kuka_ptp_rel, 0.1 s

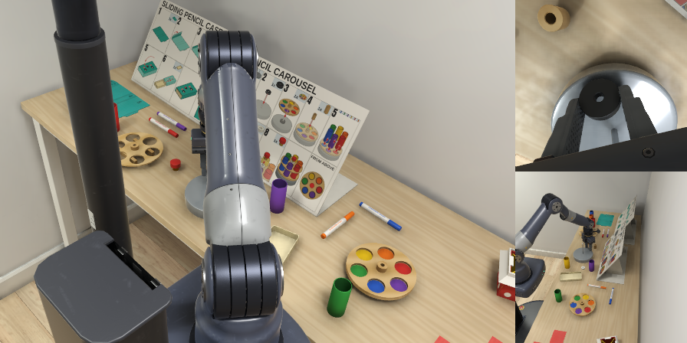R joints -52 59 68 0 54 1, 400 430 58, 0 -1 -100, 78 -63 0, 39. Torso joints 538. Base. Camera -310 -324 907, 59 50 -63, 69 -72 7

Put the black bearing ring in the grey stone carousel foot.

PTP_REL {A1 -0.02, A2 0.09, A3 0.23, A4 0.00, A5 -0.32, A6 0.02}
GRIP(35.0)
